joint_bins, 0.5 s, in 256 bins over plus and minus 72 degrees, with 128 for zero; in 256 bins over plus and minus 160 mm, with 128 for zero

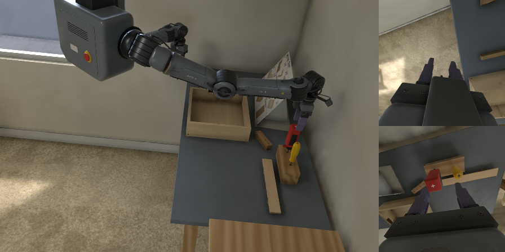R joints 55 44 36 36 -37 -106 -146, 474 -746 265, -2 2 -100, -79 -61 0, 64. L joints 43 -7 -7 53 -4 -97 26, 650 134 127, 0 0 -100, 20 -98 0, 40. Torso joints 501. Base. Camera -837 -1208 1192, 62 50 -61, 67 -73 8

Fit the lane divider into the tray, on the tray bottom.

127 126 130 130 127 127 129 174 129 129 128 127 128 128 127 109 128 103 107 107
